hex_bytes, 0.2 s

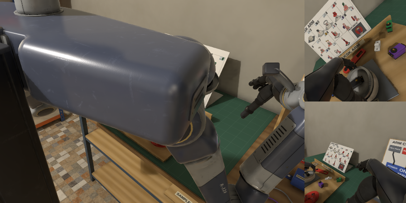R 280 329 533, -36 79 49, 44 -32 84, 96, tips 15 -12 123, 21 106 124, 4 106 125, -13 107 122, -28 104 102. L -33 587 883, -1 100 2, -68 1 -73, 88, tips 15 5 124, 24 -98 126, 7 -98 126, -10 -43 56, -22 -42 50. Base. Camera 657, 2 55 84, 100 -3 0

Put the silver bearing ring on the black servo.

80080080080080080000080080080080080080080080080080080080080080080080080080080080080005C80082C7FC8017D97FE8007CF7FF800800800800800800800800800
